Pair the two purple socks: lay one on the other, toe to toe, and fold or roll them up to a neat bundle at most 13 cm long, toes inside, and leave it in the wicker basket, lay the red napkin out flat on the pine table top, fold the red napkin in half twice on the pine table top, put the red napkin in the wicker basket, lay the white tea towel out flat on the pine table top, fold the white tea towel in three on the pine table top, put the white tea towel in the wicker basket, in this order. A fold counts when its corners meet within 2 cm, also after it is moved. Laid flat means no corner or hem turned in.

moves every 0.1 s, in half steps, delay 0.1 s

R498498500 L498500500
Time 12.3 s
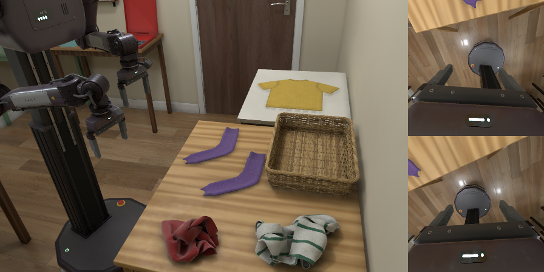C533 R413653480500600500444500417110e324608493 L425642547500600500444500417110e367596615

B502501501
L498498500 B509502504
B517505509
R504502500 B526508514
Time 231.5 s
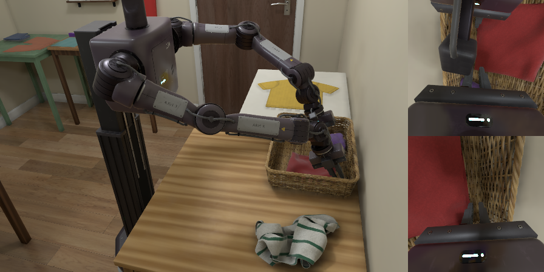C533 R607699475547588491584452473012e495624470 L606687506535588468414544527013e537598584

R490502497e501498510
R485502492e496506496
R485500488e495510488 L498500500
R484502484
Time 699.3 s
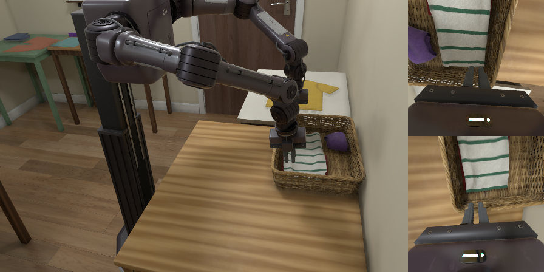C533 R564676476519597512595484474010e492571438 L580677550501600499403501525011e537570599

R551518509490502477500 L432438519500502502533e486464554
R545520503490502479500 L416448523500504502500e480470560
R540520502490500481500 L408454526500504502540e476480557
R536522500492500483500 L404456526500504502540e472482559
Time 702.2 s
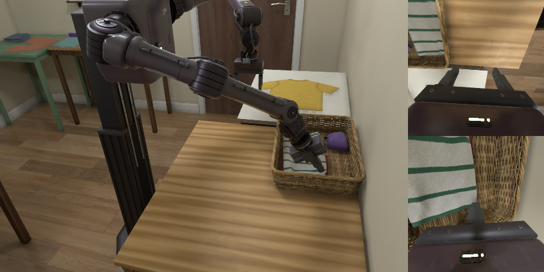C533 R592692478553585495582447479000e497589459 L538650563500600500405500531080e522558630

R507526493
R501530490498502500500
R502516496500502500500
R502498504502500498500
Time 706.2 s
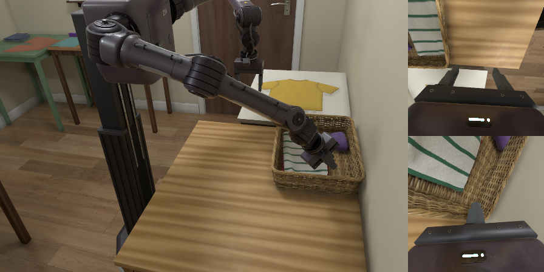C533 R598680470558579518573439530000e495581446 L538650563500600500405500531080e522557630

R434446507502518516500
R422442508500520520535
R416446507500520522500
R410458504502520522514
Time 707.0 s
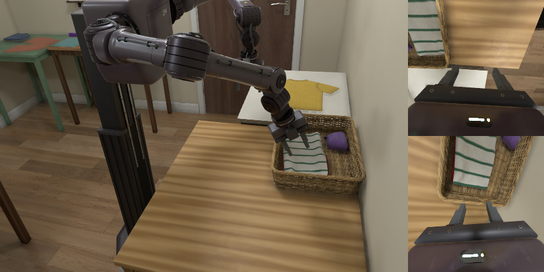C533 R565662472538592506592461507050e486562428 L538650563500600500405500531080e522557630

R400478501502518520500e480476482
R400480501502520522507
R399478499500520522500
R399476499500520520508
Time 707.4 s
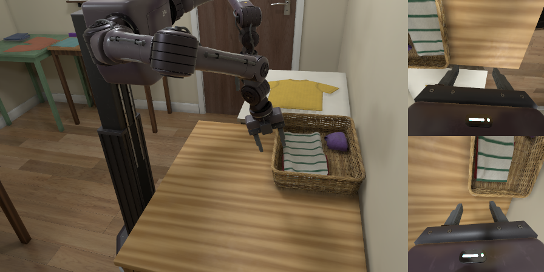C533 R544658472525597502597475493064e480557423 L538650563500600500405500531080e522558631

R399480499500520520500
R401478500500520520506
R403480500502518520500e481490488
R414482501502516518500e478488484
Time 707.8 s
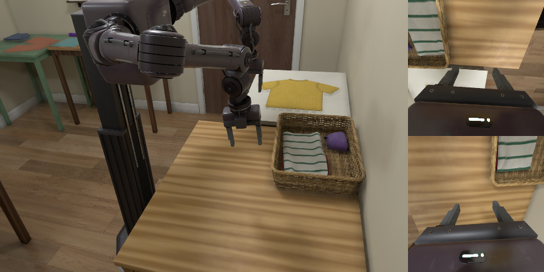C533 R522653472511599500597489478078e474555418 L538650563500600500405500531080e522558631

R436486499501512514500e485494492
R460492498499508508500
R480496500500504504500
R492498501500500502503
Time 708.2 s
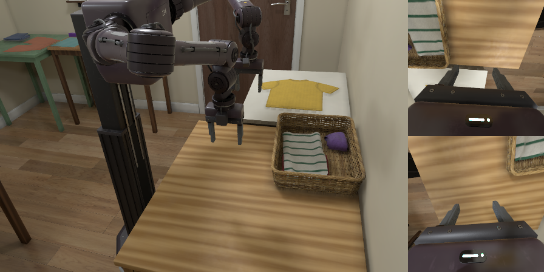C533 R508650472501600500595499469078e470553415 L538650563500600500405500531080e522558630

hold
hold
hold
hold
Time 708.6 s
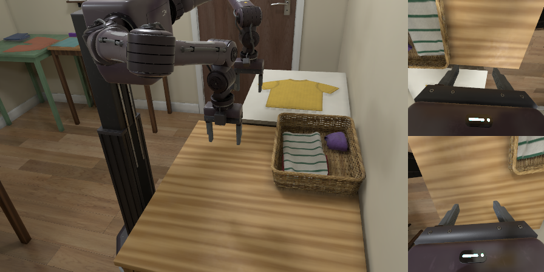C533 R508650472500600500595500469081e470553415 L538650563500600500405500531080e522558630

hold
hold
hold
hold
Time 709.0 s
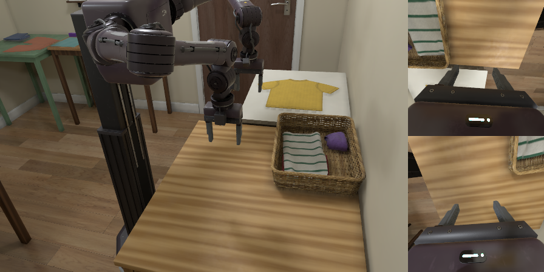C533 R508650472500600500595500469081e470553415 L538650563500600500405500531080e522558630

hold
hold
hold
hold
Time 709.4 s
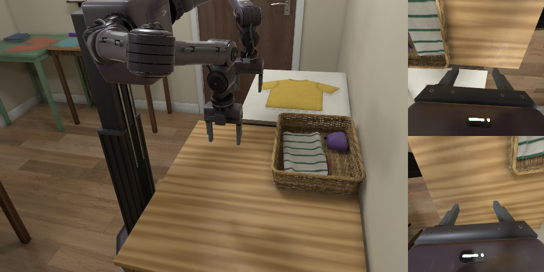C533 R508650472500600500595500469081e470553415 L538650563500600500405500531080e522558630

done
